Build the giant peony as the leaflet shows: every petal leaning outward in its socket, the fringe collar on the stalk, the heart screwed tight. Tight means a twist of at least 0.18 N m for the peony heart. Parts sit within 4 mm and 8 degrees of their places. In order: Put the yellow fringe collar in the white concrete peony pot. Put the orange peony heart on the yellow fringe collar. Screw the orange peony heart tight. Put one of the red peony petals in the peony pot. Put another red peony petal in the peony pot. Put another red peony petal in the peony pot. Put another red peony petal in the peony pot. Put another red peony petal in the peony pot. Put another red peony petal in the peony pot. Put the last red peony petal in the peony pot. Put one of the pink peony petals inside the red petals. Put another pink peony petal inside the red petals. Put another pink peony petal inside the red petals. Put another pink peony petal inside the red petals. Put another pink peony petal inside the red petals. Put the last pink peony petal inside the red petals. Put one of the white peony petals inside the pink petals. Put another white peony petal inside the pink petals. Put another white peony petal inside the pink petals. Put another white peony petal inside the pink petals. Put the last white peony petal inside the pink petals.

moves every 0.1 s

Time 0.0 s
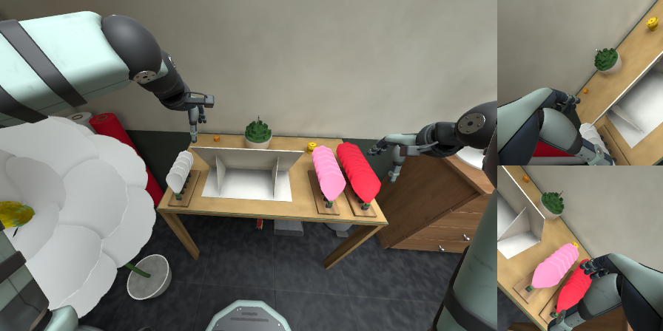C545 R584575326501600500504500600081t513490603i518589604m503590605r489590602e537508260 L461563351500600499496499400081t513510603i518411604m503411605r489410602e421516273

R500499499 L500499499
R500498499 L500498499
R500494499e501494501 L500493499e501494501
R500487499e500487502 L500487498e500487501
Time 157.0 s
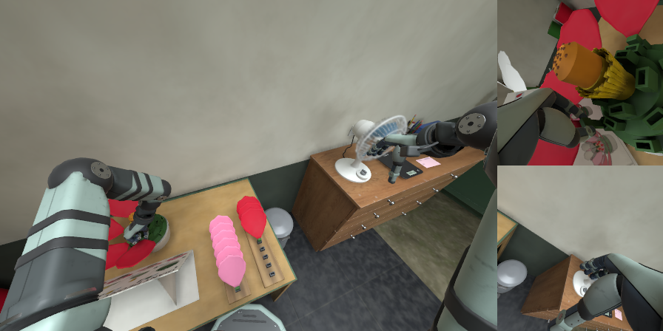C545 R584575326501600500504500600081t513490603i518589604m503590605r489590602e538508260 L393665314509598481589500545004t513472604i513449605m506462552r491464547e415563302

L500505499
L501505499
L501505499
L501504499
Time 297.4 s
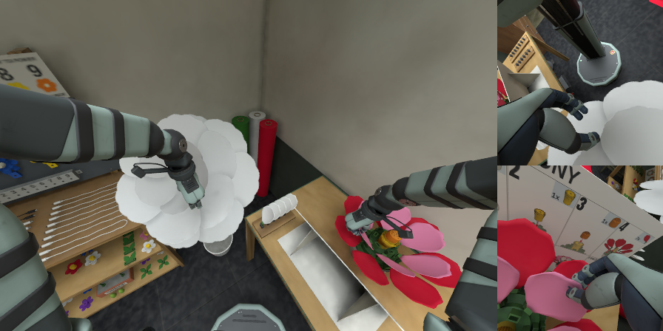C545 R598646313551586500414551506000t513533604i520543605m506543605r491536547e589532278 L451605322469586540443449564031t513482604i520439606m505439605r492466555e446508266

Rt500503499i500499499m500498499
R499498499t500499500i500500499m500501500
Ri500501500
Rm500501500
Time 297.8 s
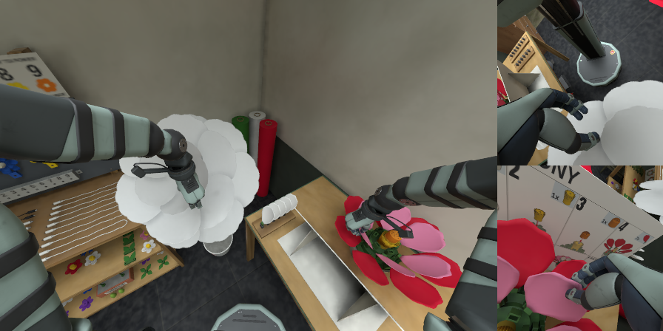C545 R597646313551586500414551506000t513531605i521544605m506544606r491536547e589532278 L451605322469586540443449564031t513482604i520439606m505439605r492466555e446508266

Rt500499500i500501500m500501500
Rt500497500i500503500m500503500
Rt500492500i500508500m500508500r500499502
Rt500490500i500511500m500511500r500499504
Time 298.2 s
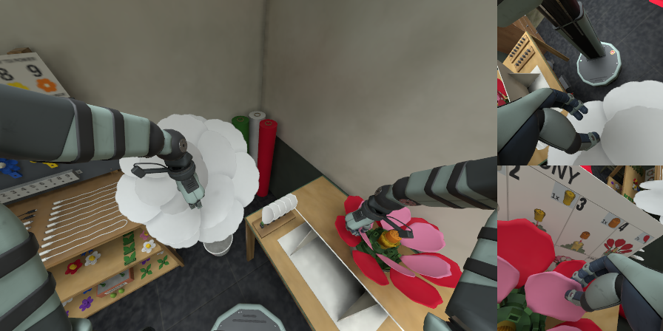C545 R597646313551586500414551506007t513528604i521547605m506548606r491536547e589532278 L451605322469586540443449564031t513482604i520439606m505439605r492466555e446508266

Rt500489500i500512500m500512500r500499504
Rt500488500i499512500m500512500r500499505
Rt500488500i499512500m500512500r500499504
Rt500488500i499512500m499512500r500499504
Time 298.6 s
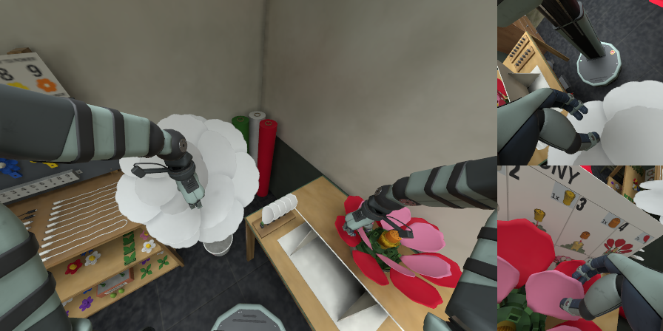C545 R597646313551586500414551506035t513515605i520562605m506563606r491534553e589532278 L451605322469586540443449564031t513482604i520439606m505439605r492466555e446508266

Rt500490500i500510500m499510500
Ri500507500
Rt500498500
hold
hold
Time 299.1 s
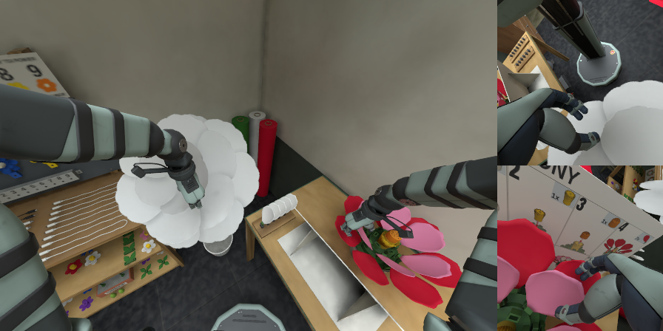C545 R597646313551586500414551506054t513506605i520573605m505572606r491534555e589532278 L451605322469586540443449564031t513482604i520439606m505439605r492466555e446508266

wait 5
R498498499
R497495499
R495488499
R493481499
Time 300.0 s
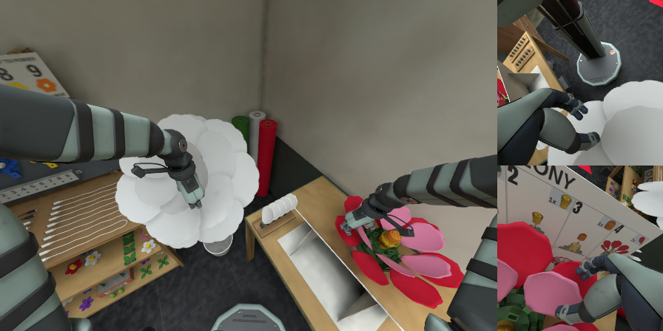C545 R596642313551586500414551506054t513506605i520573605m505572606r491534555e588530277 L451605322469586540443449564031t513482604i520439606m505439605r492466555e446508266

R494474499
R498472499
R505478498500502502500
R514487498500504505500
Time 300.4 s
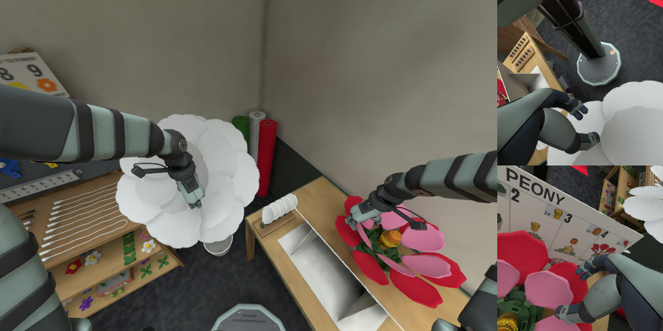C545 R597632313549587499413549508054t513506605i520573605m505572606r491534555e587524271 L452605322469586540443449564031t513482604i520439606m505439605r492466555e446508266

R523493499501508510500
R530496499501511514500
R539497499503514518500
R546498498504516520500
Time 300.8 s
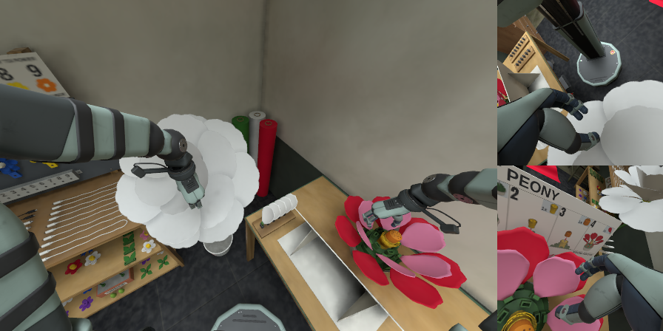C545 R611631313526596495407527526054t513506605i520573605m505572606r491534555e600530263 L451605322469586540443449564031t513482604i520439606m505439605r492466555e446508266

R546499497505515519500
R542499496505513516500
R533499497504510512500
R524501498503508508500
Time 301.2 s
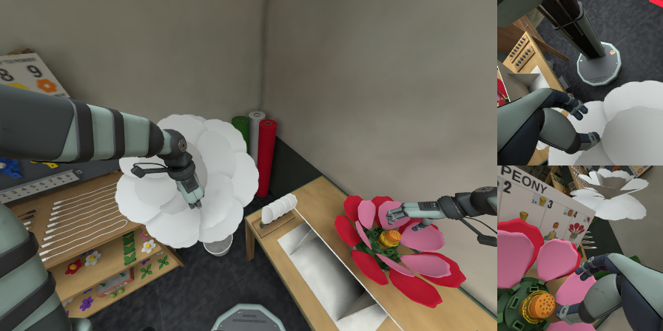C545 R627631313503600498410503544054t513506605i520573605m505572606r491534555e614544254 L451605323469586541443449564031t513482604i520439606m505439605r492466555e445508266

R515510498502505504500
R508518498502502502500
R503521499
R501519499
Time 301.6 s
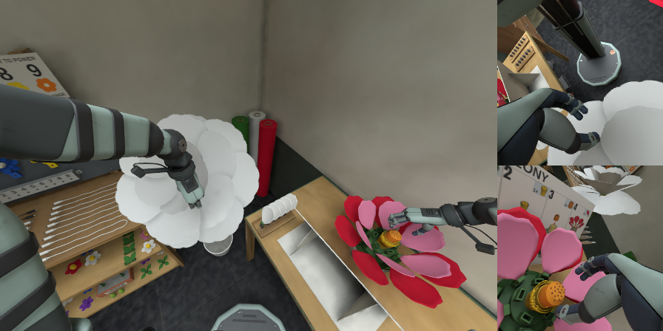C545 R631640312500600500411500547054t513506605i520573605m505572606r491534555e618553254 L451605323469586540443449564031t513482604i520439606m505439605r492466555e445508266

R499510499
R498502499
hold
hold
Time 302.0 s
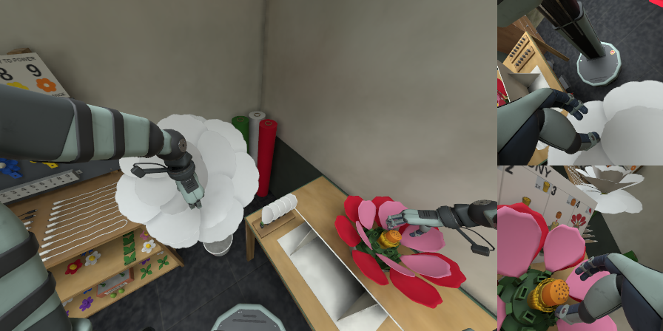C545 R631641312500600500411500546054t513506605i520573605m505572606r491534555e618555254 L451605323469586540443449564031t513482604i520439606m505439605r492466555e445508266

R498505498t500502500i500498500m500498500
R498512497499501500500i500499500m500499500
R499515497t500507500i500497500m500497499r500500499
R499515498t500502500m500498500r501500500
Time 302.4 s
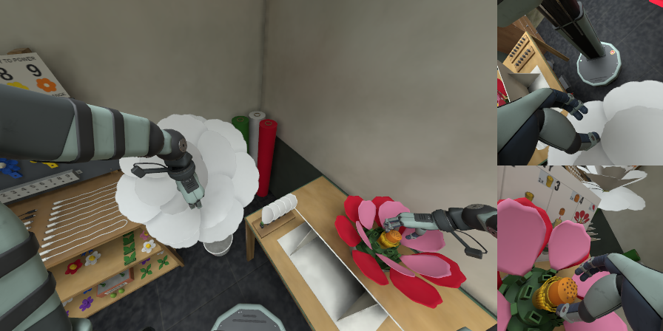C545 R631647312500600499412500547049t513510605i520571605m505570605r491534555e618558255 L451605323469586540443449564031t513482604i520439606m505439605r492466555e445508266

R498514498t500503500m500497500r501500500
R498512498t500499500i500499500m500499500r500500501
R499506498
hold
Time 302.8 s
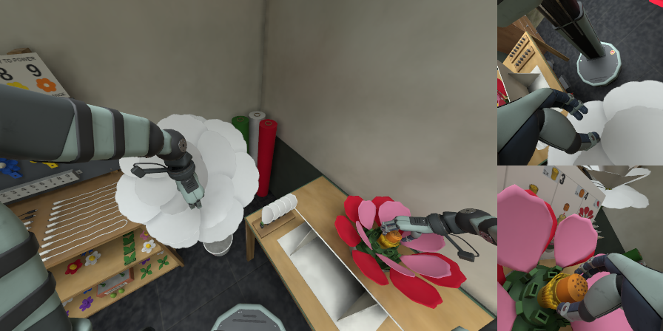C545 R631651312500600499412500547047t513510605i520569605m505569605r492534556e619561257 L451605323469586540443449564031t513482604i520439606m505439605r492466555e445508266

hold
Rt500501500i500498500m500498500
Rt500505500i500495500m500495500
hold
R499499499501501500500i500495500m500495500
Rt499504500i500495500m500495500
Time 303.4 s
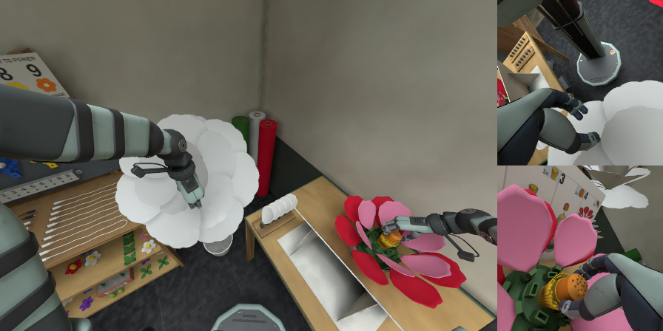C545 R631652312500600500412500548038t513514605i520565605m505564605r492534556e619561256 L451605323469586540443449564031t513482604i520439606m505439605r492466555e445508266

R498499498500502500500t499504500i500495500m500495500
Rt500504500i501500500m500495500
R499498498500502499500t500501500i500499500m501500500
Rt501509498i499495499m500497499r500500499
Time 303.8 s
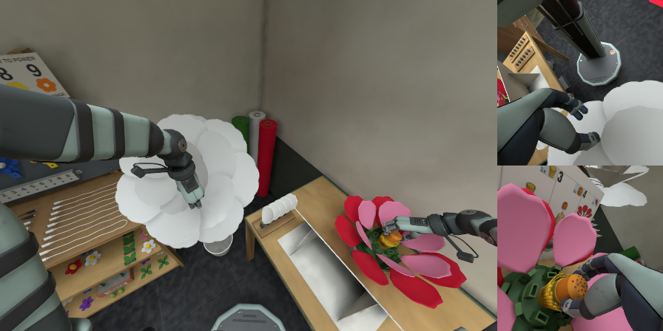C545 R631652312500600500413500550034t512516605i520563606m505561606r492534556e619561255 L451605322469586540443449564031t513482604i520439606m505439605r492466555e445508266

R499499499500500500500t502517496i499490498m500492497r500500497
Rt502521494i499488497m500489496
hold
Rt502524493i498486497m499487496r500500498
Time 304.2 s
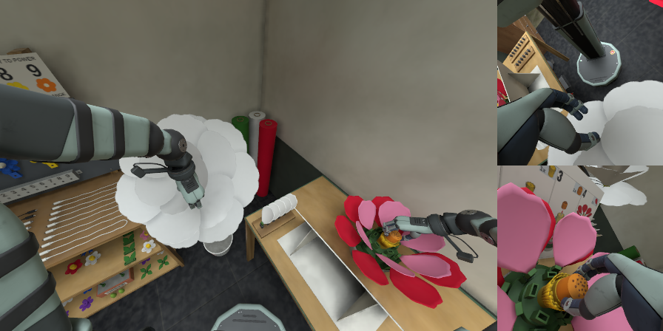C545 R631652312500600500413500550030t513518604i520562605m506560605r492534553e619561256 L451605322469586540443449564031t513482604i520439606m505439605r492466555e445508266

R498498498500502500500t503529490i498484496m499485495r500500498
R498498498500504500500i498483496r500500498
R499498499500505500500t504530489r500500498
R499498499500506499500r500500498
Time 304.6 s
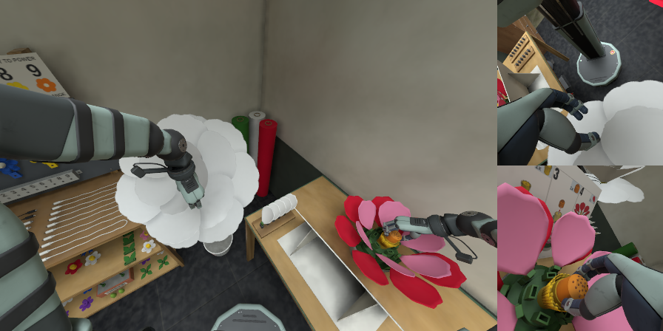C545 R631652312499600500416499554030t512518604i520561605m505560605r492534551e619561254 L451605322469586540443449564031t513482604i520439606m505439605r492466555e445508266

R499498499500506499500
R499498499500505500500m500484494r500501498
R499498499500505500500
R498498499500505499500
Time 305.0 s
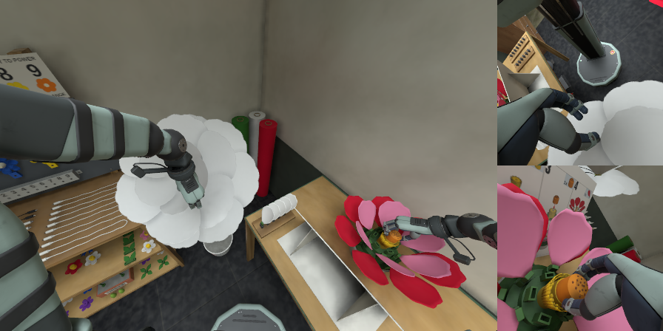C545 R631652312499600500421500561029t511518604i521560605m506560605r492535548e620560252 L451605323469586540443449564031t513482604i520439606m505439605r492466555e445508266

R498498499500506499500
R499498499500506500500t508530489i498485496r500501499
R499498499500505500500
R499498499500505499500
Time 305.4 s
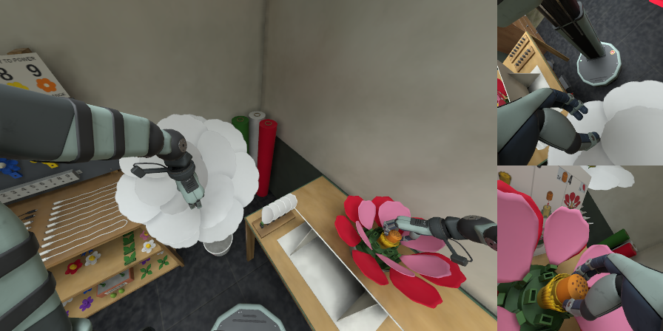C545 R631652312499600500426500567029t509518604i521559605m506560605r492536548e620560250 L451605323469586540443449564031t513482604i520439606m505439605r492466555e445508266

R498498499500506499500
R498498499500506500500t510530489
R498498498500506500500
R498498499500505500500
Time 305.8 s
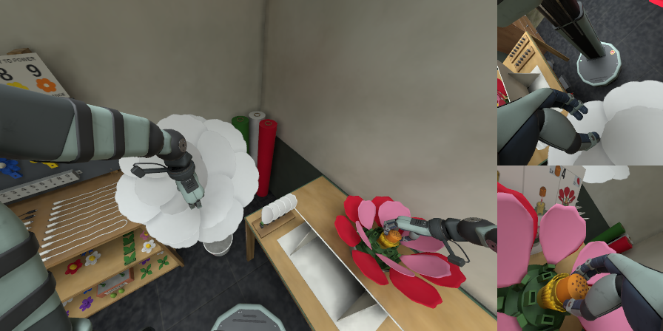C545 R631652312500600500431500573028t509519604i522559605m506560605r492536547e620559248 L451605323469586540443449564031t513482604i520439606m505439605r492466555e445508266

R498498499500504500500t512530489i496485496
R498498499500503499500
R498498499500503499500t513530489m498485494
hold
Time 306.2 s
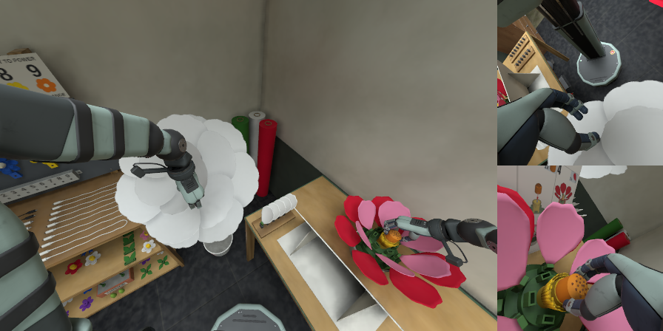C545 R631652312500600500434500576028t509519604i521559605m506559605r492536547e620558247 L451605323469586540443449564031t513482604i520439606m505439605r492466555e445508266

R498498498500502500500
R498498498500502500500t513531488i497485495
R497498498500502500500
hold
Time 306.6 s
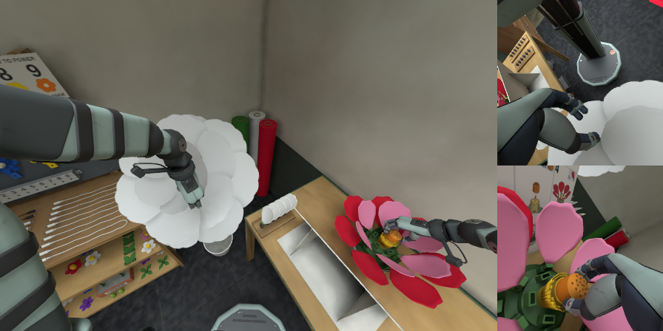C545 R631652312500600500436500577028t510519604i520560605m505558605r492536547e620558247 L451605322469586540443449564031t513482604i520439606m505439605r492466555e445508266

hold
R497497498500503500500
R497497499500505500500
R497498499500506500500
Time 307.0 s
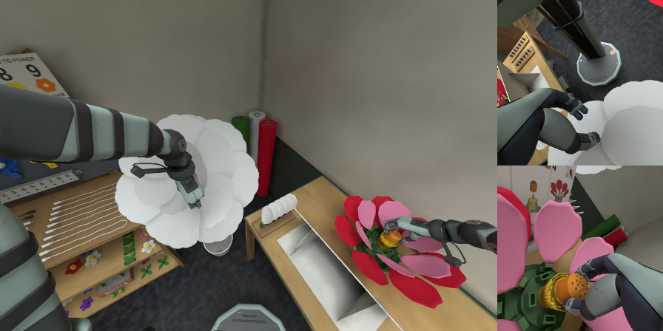C545 R631652312500600500438500579028t510519604i520560605m504558605r492536547e620558246 L451605322469586540443449564031t513482604i520439606m505439605r492466555e445508266

R497497498500506499500t514531488m500487495
R497497498500506499500
R497497499500506500500
R497497499500506500500
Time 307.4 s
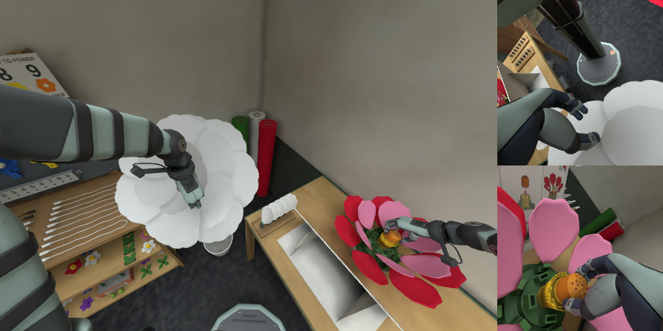C545 R631652312500600500444500583028t510519604i520560605m505558605r492536547e620557244 L451605322469586540443449564031t513482604i520439606m505439605r492466555e445508266

R497497498500506500500
R497497498500505500500
R497497499500504500500
R498498498500499500500
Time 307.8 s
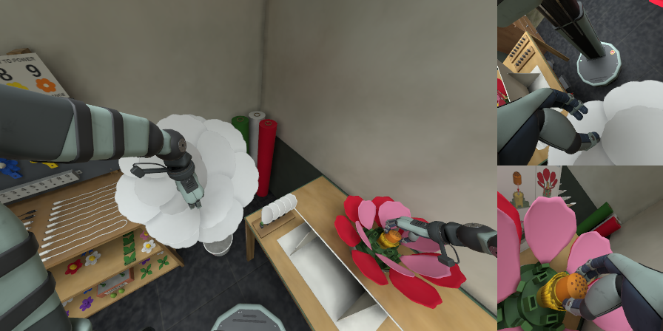C545 R631652312500600500450500587027t510519604i520560605m505557605r492536547e620557244 L451605322469586540443449564031t513482604i520439606m505439605r492466555e445508266

Rt515531487
hold
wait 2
Rt508516496i498491498m500494498
R497497498t500499500i500499500m500499500
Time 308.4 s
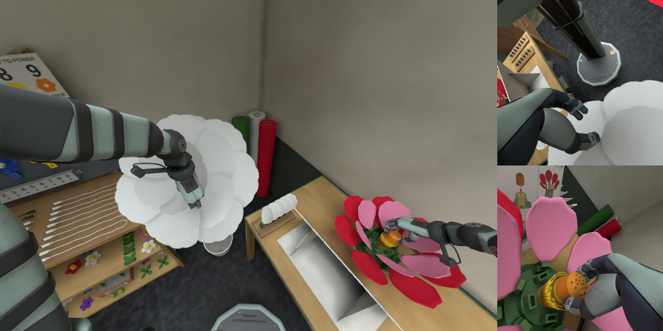C545 R631652312500600500447500585027t512519604i520560605m505558605r492536547e621557244 L451605322469586540443449564031t513482604i520439606m505439605r492466555e445508266

Ri500501500m500501500
Rt501500500
R498497498t502500500i500501500m500501500
Ri500501500
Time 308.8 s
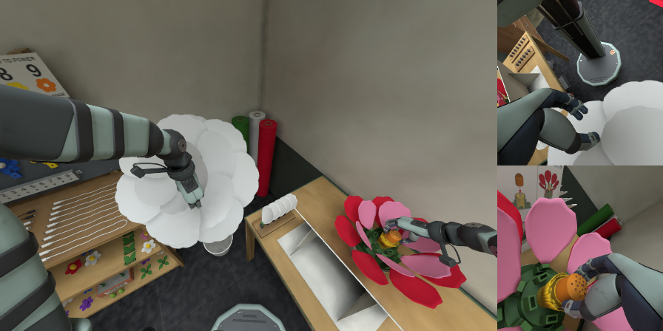C545 R631652311500600500448500585032t510516604i520562605m505560605r492536547e621557244 L451605322469586540443449564031t513482604i520439606m505439605r492466555e445508266

R499496499t502496500i500505500m500505500
R499494499t502492500i500510500m500509500r500499504
R498487498t502489500i500510500m501513499r500498505e496488505
R497480498t501494500i500506500m501507500r500498506e493481507
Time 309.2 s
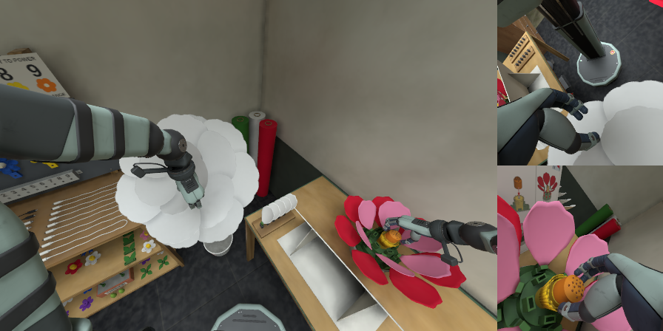C545 R631649312500600500448500586048t512509604i520571605m505568605r492535550e620554245 L451605323469586540443449564031t513482604i520439606m505439605r492466555e445508266

R494475502500501499500t500498500i500501500r500499504e490476508
R490474506500504499500t500501500i500498500r500500503e488475510
R481479511499508500500m500499500e485475515
R472485517497513499500t500501500e483476517
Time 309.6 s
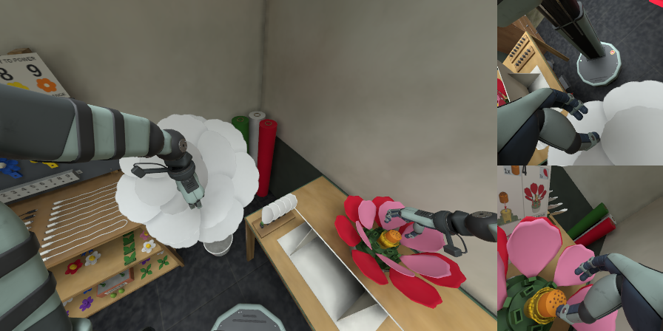C545 R627639315501600499454501589051t513507604i520571605m506571605r492534555e615543249 L451605323469586540443449564031t513482604i520439606m505439605r492466555e445508266

R463487525496519499500r500500501e482477517
R457487529496523499500
R454487531496526499500
R452489533495528499500
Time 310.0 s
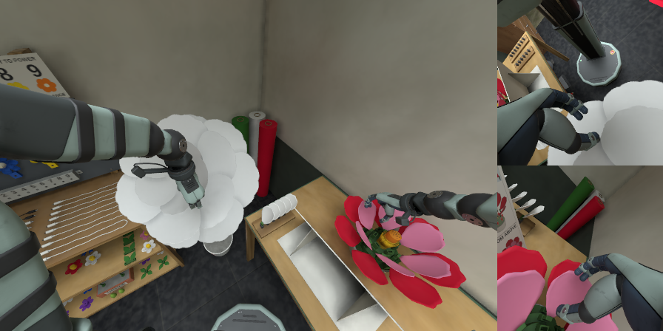C545 R609634327501600493486508599051t513508604i520570605m505571605r492534556e605533258 L451605323469586540443449564031t513482604i520439606m505439605r492466555e445508266

R450492534494529500500
R450497535495530501500
R450504535495530501500
R451510534495529502500
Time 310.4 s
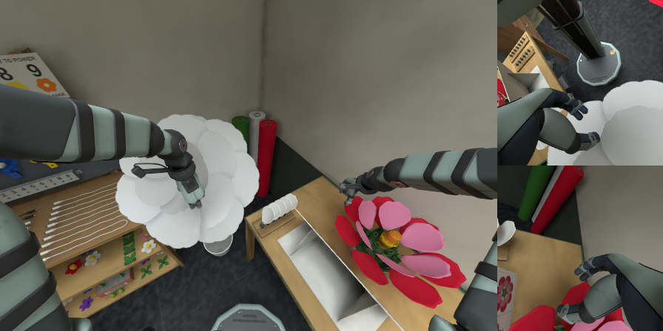C545 R588633343496599485530516594051t513508604i520570605m505571605r492534556e586530278 L451605322469586540443449564031t513482604i520439606m505439605r492466555e446508266

R454516531496529502500
R458521529496529502500
R462524527497528503500
R465525524497527504500
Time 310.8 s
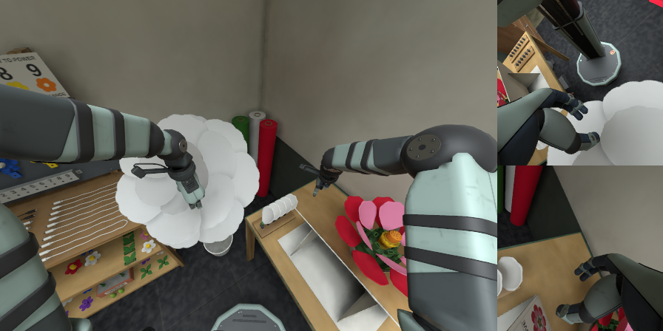C545 R569642356485597483566523571051t513508604i520570605m505571605r492534556e567541295 L452605322469586540443449564031t513482604i520439606m505439605r492466555e446508266

R470523520498522503500
R475520517499516502500
R481515512500511502500
R488511507500507501500
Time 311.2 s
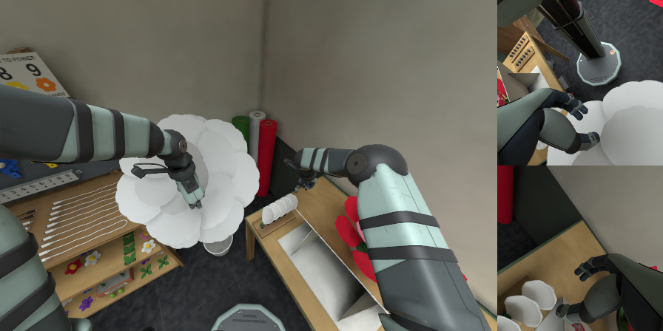C545 R557652364476596485582528551051t513508604i520570605m505571605r492534556e555556302 L452605322469586540443449564031t513482604i520439606m505439605r492466555e446507265

R495505503
hold
R500499498
R500499498
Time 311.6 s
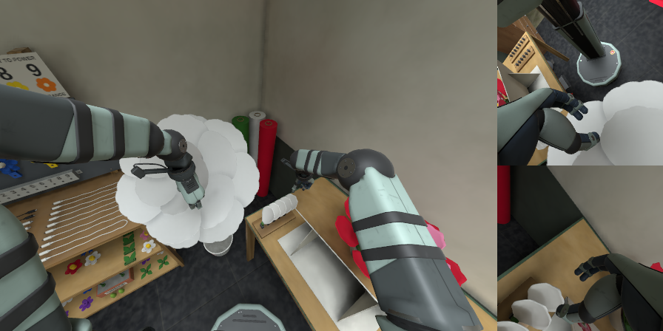C545 R555653366476596486583528548051t513508604i520570605m505571605r492534556e553558303 L452605322469586540443449564031t513482604i520439606m505439605r492466555e446507265

hold
hold
R501499499
R502499499
hold
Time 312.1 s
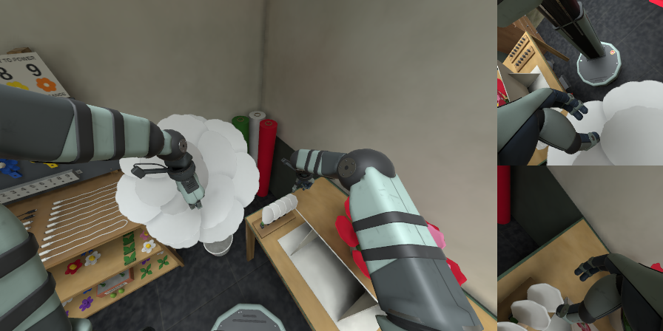C545 R556653366476596486583528549051t513508604i520570605m505571605r492534556e554558303 L452605322469586540443449564031t513482604i520439606m505439605r492466555e446508266

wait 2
Rt500504500i500496500m500497500
Rt500505500i500495500m500495500
Rt500505500i500495500m500495500
Rt500505500i500495500m500495500
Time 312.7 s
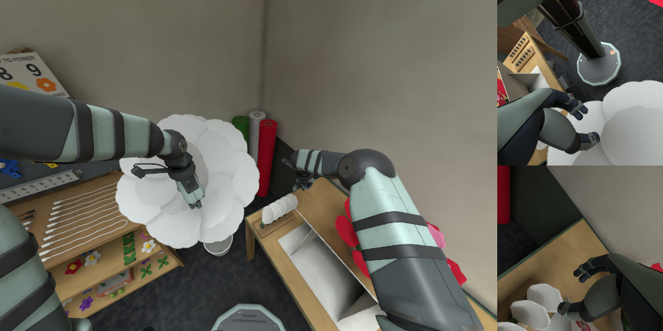C545 R556653366476596486583528549042t513512604i520566605m505567605r492534556e554558303 L452605322469586540443449564031t513482604i520439606m505439605r492466555e446508266

Rt500504500i500495500m500495500
Rt500504500m500496500
Rt500502500m500499500
Rt500512498i499494499m500495499r500500498
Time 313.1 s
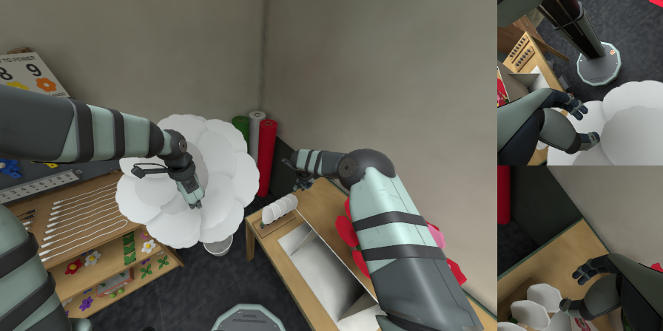C545 R556653366476596486583528549033t513516604i520561605m505562605r492534556e554558303 L452605322469586540443449564031t513482604i520439606m505439605r492466555e446508266

Rt500502500i499500500m500499500r500499500
Rt500507499i499496499m500495499r500500499
Rt500496501i500503501m500502501r500500501
Ri501502500
hold
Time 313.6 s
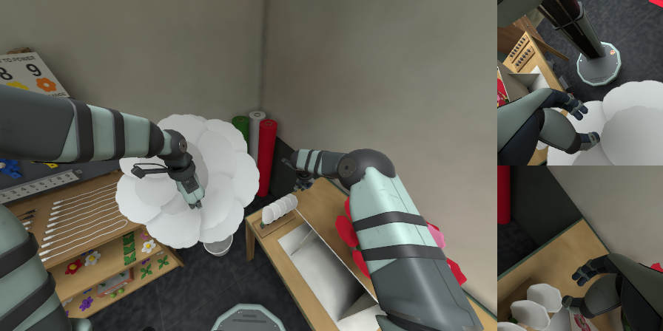C545 R556653366476596486583528549028t513520604i520560605m505560605r492534555e554558303 L452605322469586540443449564031t513482604i520439606m505439605r492466555e446508266

Rm500501500
hold
R500505498t500504500i500497500m500496500
R501515498t500506500i500496500m500495500
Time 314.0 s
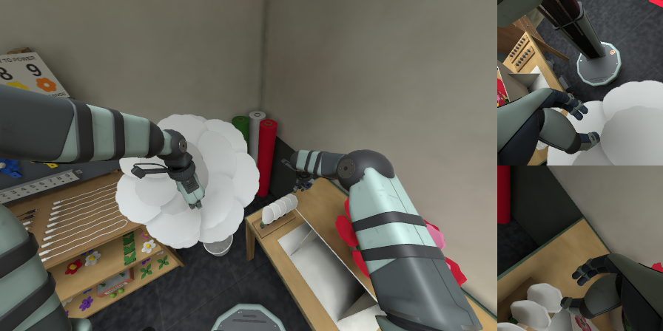C545 R556655366476596486583528549028t513520605i520560605m505560606r492534555e554559304 L452605322469586540443449564031t513482604i520439606m505439605r492466555e446508266

R499524496i500496500m500495500
R495529494t500505500i500496500m500494500
R493527494500500500500t500504500i500496500m500494500
R493521495t500504500i500496500m500494500
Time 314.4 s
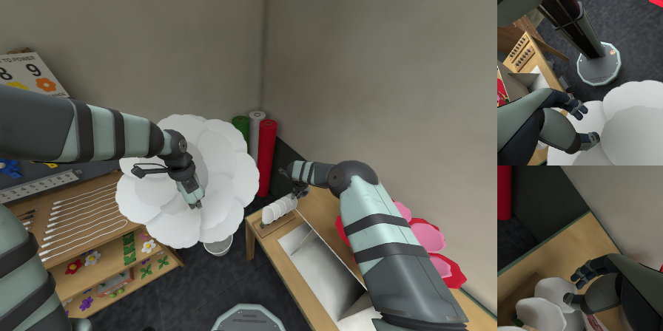C545 R553667364476596485583528549016t513526605i520555605m505552606r492534555e552567305 L451605322469586540443449564031t513482604i520439606m505439605r492466555e446507265

R496512496t500504500i500496500m500494500
R498504497t500505500i500496500m500494500
Rt499505500i500496500m500494500
Rt499505500i500495500m500494499
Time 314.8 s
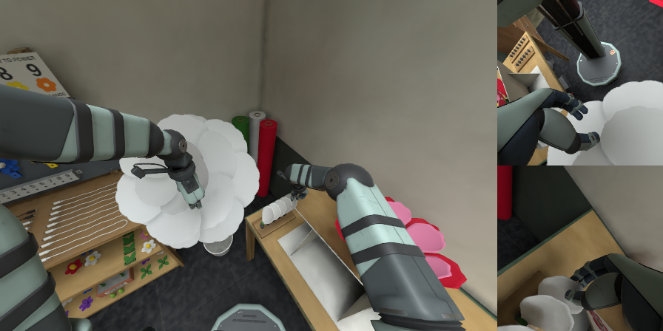C545 R553669363476596486583528549005t513531605i520550605m505545606r492534555e551570305 L452605322469586540443449564031t513482604i520439606m505439605r492466555e446507266

Rt500505500i500495500
Rt500505500i500495500
Rt500500499i499495500m500499500
Rt500503499
